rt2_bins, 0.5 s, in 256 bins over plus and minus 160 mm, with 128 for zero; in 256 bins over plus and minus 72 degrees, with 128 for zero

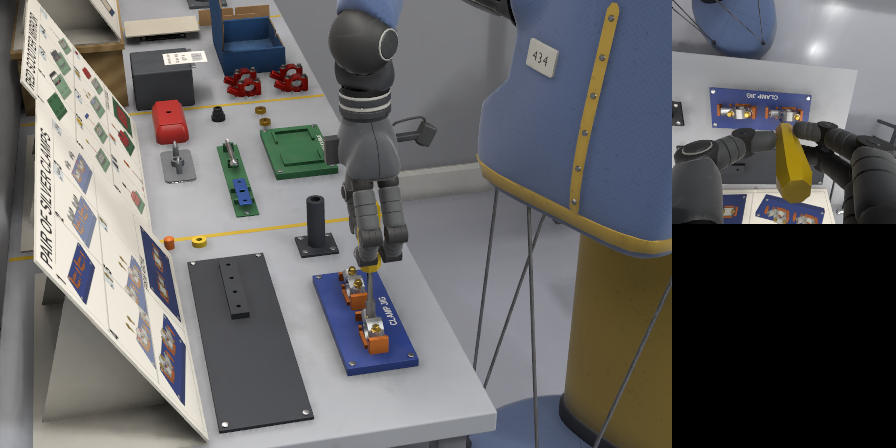R 579 79 133, 2 7 -100, 40 91 7, 17, tips 0 -20 158, 15 19 159, -15 21 160. Base. Camera 1287 977 813, -52 -70 -49, -80 60 -2

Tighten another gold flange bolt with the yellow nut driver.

0 128 129 128 128 128 129 216 128 122 129 128 133 129 128 134 129 128 128 128
